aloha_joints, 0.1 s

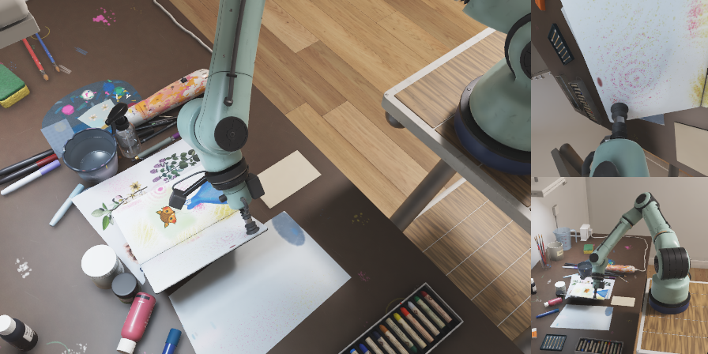R joints 75 72 52 120 -36 33 0, 637 -225 72, 4 62 -78, -6 -78 -63, 0. Camera 850 109 843, -32 -44 -84, -80 60 -1
[1.311, 1.265, 0.915, 2.093, -0.636, 0.580, 0.003, 0.00]

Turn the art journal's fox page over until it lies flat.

[1.432, 1.383, 1.032, 2.014, -0.573, 0.763, -0.091, 0.00]
